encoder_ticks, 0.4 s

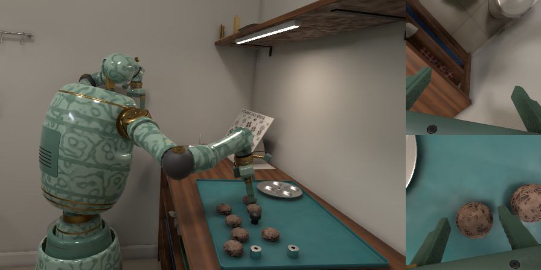R joints 137 112 -114 115 -146 109 19, 367 -587 38, 16 -20 -97, -76 -64 0, 66. L joints 144 57 -99 114 164 -128 105, 445 262 241, 0 0 -100, 0 100 0, 110. Torso joints 182. Base. Camera -511 -1144 450, 72 67 -19, 69 -72 6
3602,3325,749,3360,389,3291,2260,66,3682,2693,926,3342,3915,586,3239,110,182,0,0,2048

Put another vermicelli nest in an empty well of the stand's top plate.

3603,3327,734,3358,392,3273,2270,66,3682,2693,926,3342,3915,586,3239,110,182,0,0,2048
